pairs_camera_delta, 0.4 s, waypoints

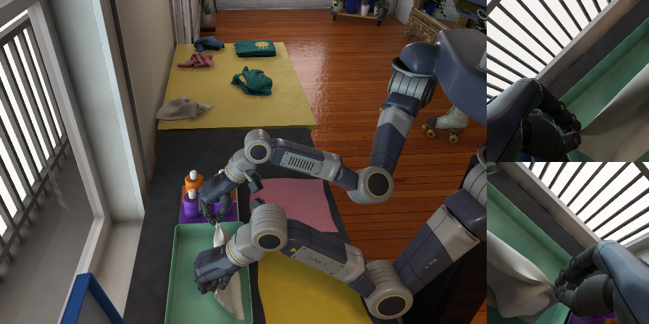R -73 150 1018, 0 80 60, -98 12 -16, 0, tips 18 42 124, 25 55 126, 6 51 124, -10 43 56, -22 42 51. L -62 272 854, 1 80 60, 100 5 -8, 1, tips 15 -33 125, 23 -47 125, 6 -51 126, -10 -40 65, -22 -39 59. Base. Camera 848, 0 -80 -60

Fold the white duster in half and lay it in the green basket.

R: position x=-21 y=+19 z=+12 rotation rx=+0.0 ry=-0.1 rz=+0.1 thumb thumb_x=-2 thumb_y=+12 thumb_z=-5 index index_x=-3 index_y=-9 index_z=-3 middle middle_x=+0 middle_y=-4 middle_z=-2 ring ring_x=+0 ring_y=+0 ring_z=+0 little little_x=+0 little_y=+0 little_z=+0 | L: position x=-21 y=+19 z=+14 rotation rx=+0.0 ry=-0.2 rz=+0.2 grip=-1 thumb thumb_x=+0 thumb_y=-2 thumb_z=+0 index index_x=+1 index_y=-1 index_z=+0 middle middle_x=+0 middle_y=+1 middle_z=+0 ring ring_x=+0 ring_y=+0 ring_z=-1 little little_x=+0 little_y=+0 little_z=-1 | base forward=+0 left=+0 turn_left=+0.0
